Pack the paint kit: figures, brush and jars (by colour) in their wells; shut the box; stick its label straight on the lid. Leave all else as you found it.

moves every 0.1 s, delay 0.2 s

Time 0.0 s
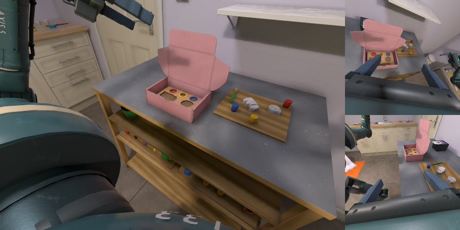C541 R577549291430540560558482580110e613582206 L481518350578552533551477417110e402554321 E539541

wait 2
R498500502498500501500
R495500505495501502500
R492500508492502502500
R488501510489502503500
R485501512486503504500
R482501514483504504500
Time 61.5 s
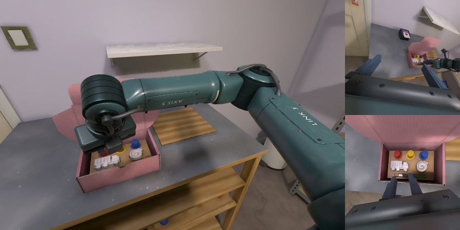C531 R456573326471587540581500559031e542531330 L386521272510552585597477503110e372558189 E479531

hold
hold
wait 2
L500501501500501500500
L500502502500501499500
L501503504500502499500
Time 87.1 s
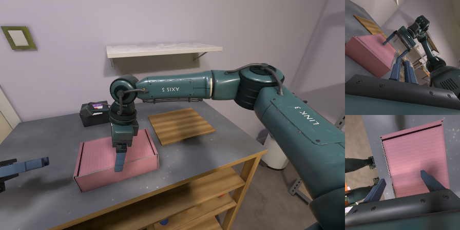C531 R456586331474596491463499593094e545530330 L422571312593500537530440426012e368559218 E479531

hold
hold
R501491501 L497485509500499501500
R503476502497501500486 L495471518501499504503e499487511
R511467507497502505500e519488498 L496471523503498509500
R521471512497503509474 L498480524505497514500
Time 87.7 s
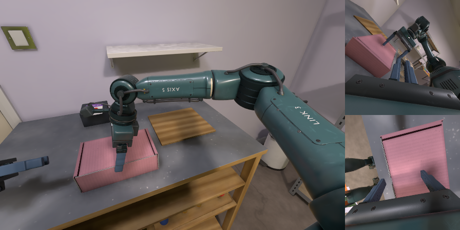C531 R456585331474596491463499593094e546530330 L422569314593501538530440426012e368558219 E479531

R527481516496504512500 L499491523505496517500
R530491517496504514475 L500500521505496518500
R531496518496505514500 L499506523507495521500
R531496518496505514476 L499507526508495525505
R531496518496505514500 L499508528509494528500
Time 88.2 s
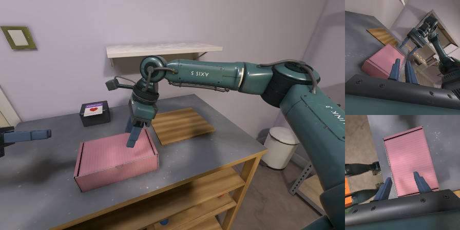C531 R467572338457589487468498595054e564530329 L421560326588521543548456424015e369551227 E479531

R532496519496505514476 L499508529509493529504
R531496519496504514500 L498508530509493530500
R531496519496504514478 L497507530510494530500
R529496518496505513500 L497507530510494530500
R525497515497504511500 L496506530509493530504
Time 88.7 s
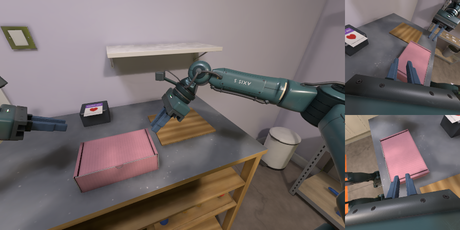C531 R485570348434574486477498597013e588540322 L420564341562553558568500427022e371541236 E479531

R515498509498502506500 L495504530509493530500e515471522
L495504530510493530503e518472523
R499500500500500500500e500496500 L495503529510493529500e521476526
L496502529509493529500e523483528
L496501529510494530500
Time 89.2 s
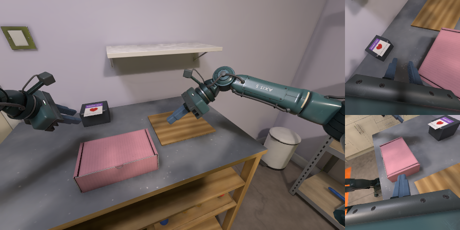C531 R495568355422561486483500599000e597545317 L418567357520565573562550439029e378528248 E479531

L496502529510494530504
R500500500 L495503530510493529500
L496505530509494526500
L495513528506496518500
L493520523503497510500
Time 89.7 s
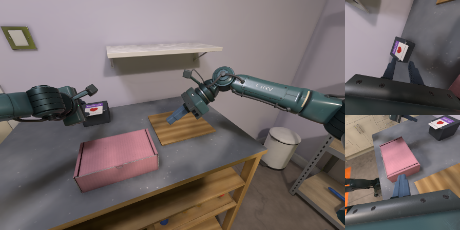C531 R495569354422562487483500599000e597544317 L416568373478551583530585456033e391523264 E479531

L494516513
L498506504
hold
hold
L497511506
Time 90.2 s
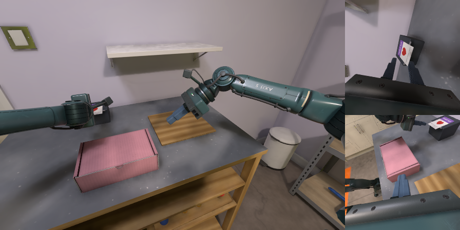C531 R495569354422562487483500599000e597544317 L414574383466541585515591462033e399530273 E479531

L495520513
L494524515
L494521515e511514509
L494514515
L494507516500500500493
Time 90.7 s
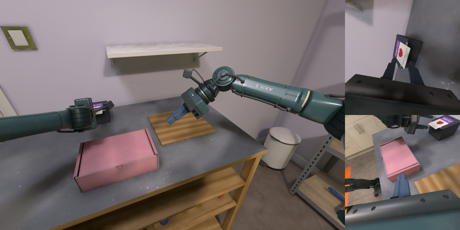C531 R495569354422562486483500599000e597544317 L412581387466541585516591462033e402535276 E479531

L495501513
L497497510
L498496506
hold
hold
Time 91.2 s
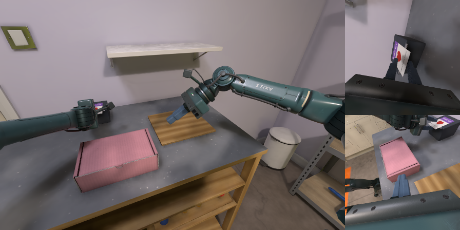C531 R495568354422562487483500599000e597544317 L409584395466541585516591462026e407539280 E479531

L500500499501500500474
hold
L499500500500500500500
hold
hold
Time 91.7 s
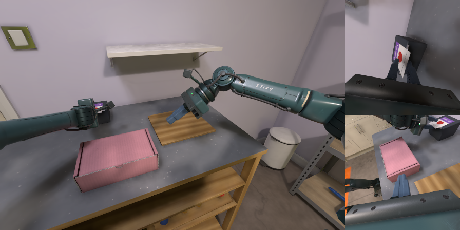C531 R495568354422562486483500599000e597544317 L409584395466540585516591463017e407539280 E479531

hold
hold
hold
L501496500
L501491500
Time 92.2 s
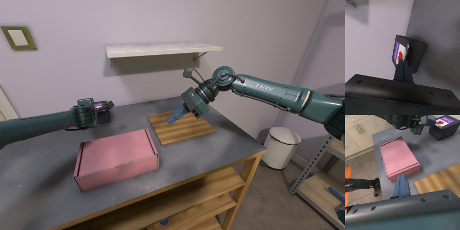C531 R495568354422562486483500599000e597544317 L409584396466540585515591463000e408539280 E479531

L501486499
L501485497
L501484495
L503484493
L503482491
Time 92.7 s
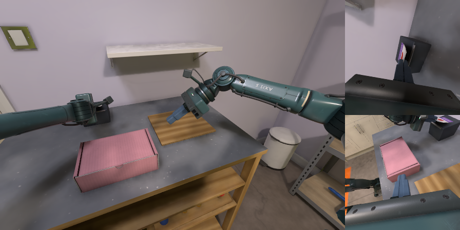C531 R495568354422562486483500599000e597544317 L409578395466541585515591463000e407536279 E479531

L504480489
L505479486
L507480483e492480490
L513484477
L521488469
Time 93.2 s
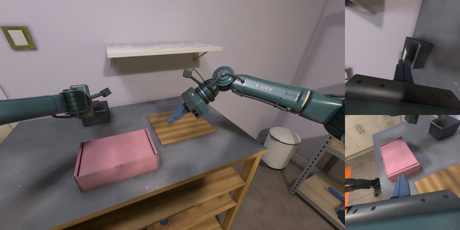C531 R495568354422562486483500599000e597544317 L412568388466540585515591463000e402529275 E479531

L529494461
L535499457
L537501456e499487493
L538502455e503487496
L538502455e507489500
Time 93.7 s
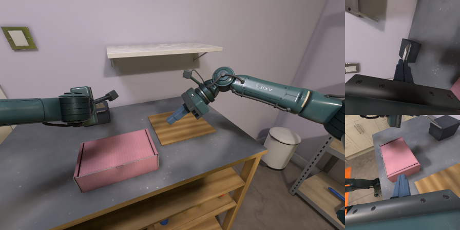C531 R495569355422562486483500599000e597544317 L426564369466541585515591462000e397520269 E479531

L538502455e510490503
L539503456
L539505459
L535511469
L530515481
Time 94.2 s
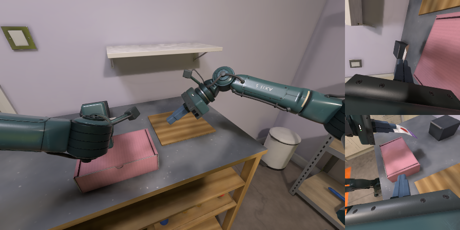C531 R495569355422562486483500599000e597544317 L447565345466541585515591462000e401514269 E479531

L518511491
L506503497500500500500
hold
L500500501
R498500500 L500501501
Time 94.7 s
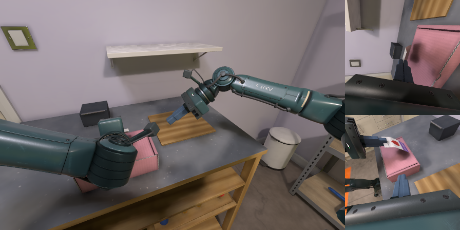C531 R495569354422562486483500599000e597544317 L457569337466541585515591462000e409516275 E479531

R486502500 L500507498
R473504500 L499513496
R467506500 L499514496
R466506500 L500512497
R466506499 L502512496
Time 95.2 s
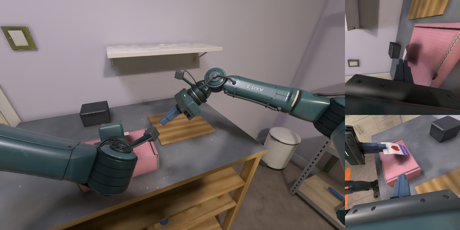C531 R487570354422562486483500599000e593544319 L457572336466541585515591462000e410517275 E479531

R465505500 L502512495
R466505500 L502512494
R466505499 L502512495
R467506499 L502512496e505504504
R470508498 L501511496
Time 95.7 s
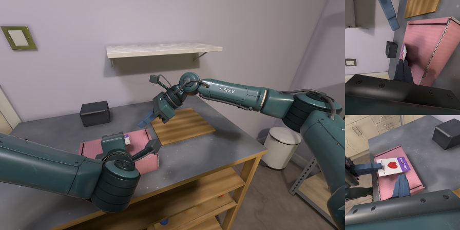C531 R468573354423562486483500598000e579545327 L458579334466541585515591462000e411521278 E479531

R474510496 L501510497
R476512495e483499504 L501508498
R478512494e484499503 L501505499
R481512494e487503502
R488513495
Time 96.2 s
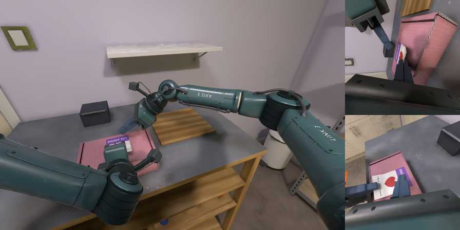C531 R453578352422562486483500599000e566546330 L458584332466541585515591462000e413524280 E479531

R494513497
R498512499
R499511500
R500509500
hold
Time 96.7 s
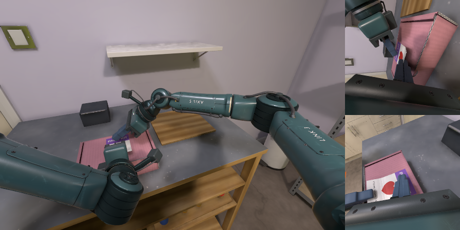C531 R448583350422561487483500599000e561548331 L459584332466541585515591462000e413524280 E479531

hold
L500498501500501500512
L499496501
hold
L500499500
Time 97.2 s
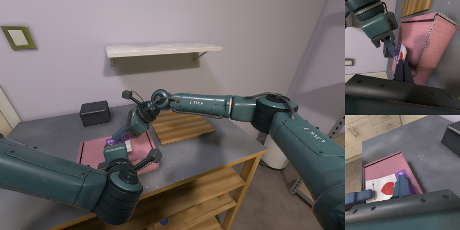C531 R448583351421560487483500599000e561548331 L458583332466541585515591462006e413523280 E479531

L502499494
L505498488
L506497485
L506495483e510488501
L503489481e513473496
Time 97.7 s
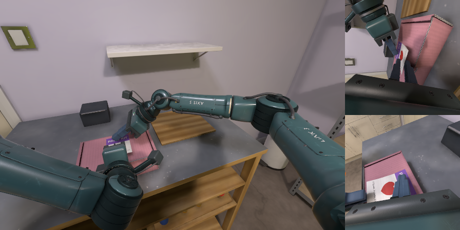C531 R448583351421560487483500599000e561548331 L460582329467541585515591462012e413523280 E479531

L497483480499501500508e504470489
L480484485498502499500e478478479
R501506499 L463487492497504499512e455483466
R502498496 L454490495496505499500e446487455
R504490491 L452490496496505500507
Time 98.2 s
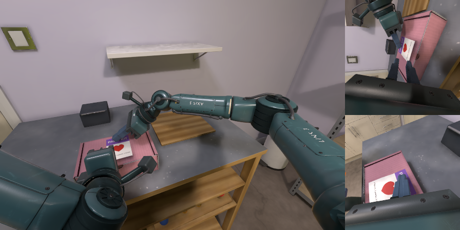C531 R448584350421560487483500599000e561549331 L455575319469542585515591460024e412512275 E479531

R507490483 L452490497496504500500
R509500477 L452490496496504499507
R507509483 L452491496496505499500e452521431
R503512493 L452491496496505499507e457535430
R500509498 L451491496496505499500e468540432
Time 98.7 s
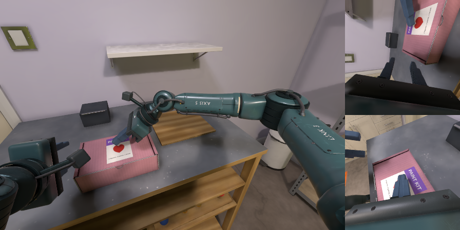C531 R451582342422562487483500599000e566545330 L430570317478549584512587453042e384509245 E479531

R501503499 L451490496496504499507e480535439
R503495495 L452491496496504500500e489529447
R505488490 L454491497496505500504e494528456
R506491482 L459492496497505500500
R508502479 L467494496497504500500
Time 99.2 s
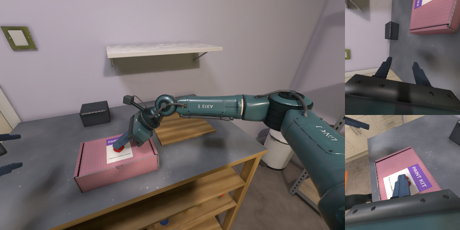C531 R452582340422561487483500599000e568546330 L404565314487555582509584446060e369527210 E479531

R506510485 L481496499
R503513494
R501509499
L501501500500500500500
L500501500
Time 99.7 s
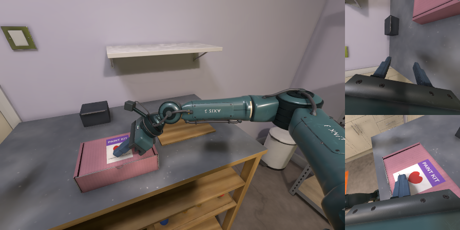C531 R455584333422561487483500599000e572544329 L392562313491557581507582443060e369535200 E479531

R500504500
R501502500
R504488502
R510473505500502499510
R522468511500506500500
R535474516500510501519
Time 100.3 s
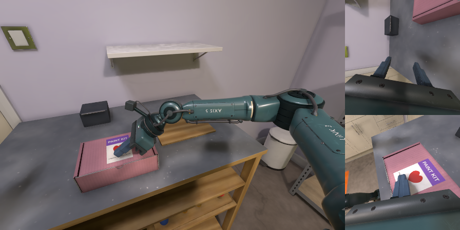C531 R456583333422561487483500599000e573544329 L392562313491557581507582443060e369535200 E479531

R543481521500514501500
R547487522500515501512
R548489522500515501500e541496474
R548489523500515501513e537497473
R547489523500516501500
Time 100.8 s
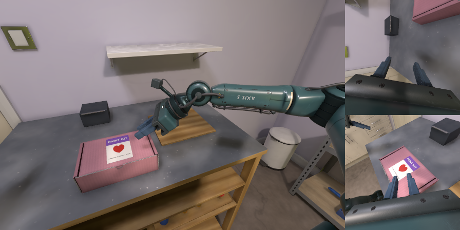C531 R475570342420560503503500600029e591538320 L392562313491557581507582443060e369535200 E479531

R548490523501516501513
R549490523501515501500
R548489522500515501509
R542490520500514501500
R534493516500511501500
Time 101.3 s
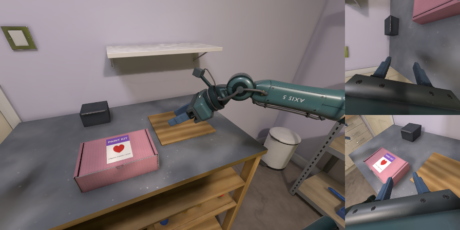C531 R501564355423558527532499595052e609539305 L392562313491557581507582443060e369535200 E479531

R519496509500506500500
R506499503
R500500501
hold
hold
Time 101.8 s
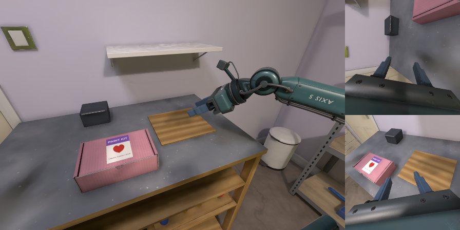C531 R516561362428557539547500588059e616541297 L392562313491557581507582443060e369535200 E479531

hold
hold
hold
hold
hold
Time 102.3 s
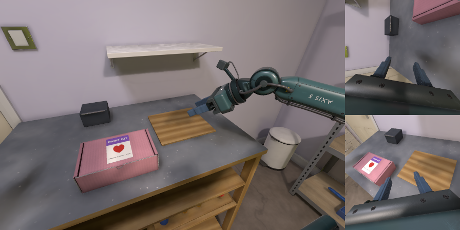C531 R516561362428557539547500588059e616541297 L392562313491557581507582443060e369535200 E479531

hold
hold
hold
hold
hold
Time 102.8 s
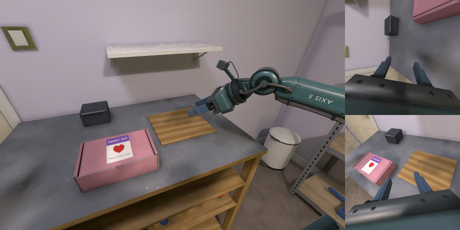C531 R516561362428557539547500588059e616541297 L392562313491557581507582443060e369535200 E479531

done
